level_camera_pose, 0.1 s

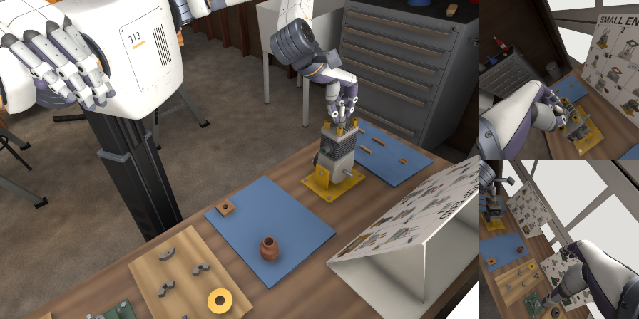R -240 173 363, 0 100 0, 91 0 -41, 96, tips 15 -12 123, 21 106 124, 4 106 125, -13 107 122, -28 104 102. L 199 439 623, 9 98 -18, -89 0 -45, 7, tips 16 -32 125, 15 -64 126, 6 -43 75, -10 -40 66, -21 -39 60. Base. Camera 668, -7 67 74, 99 10 0
R440543341500600500591500459096t500500500i500500500m500500500r500500500l500500500 L550610406509598482411500455007t500500500i500500500m500500500r500500500l500500500 B500500500

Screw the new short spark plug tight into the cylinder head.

L550610406503598480401500483000t501488496i502516496m500500497r500500497l501500497
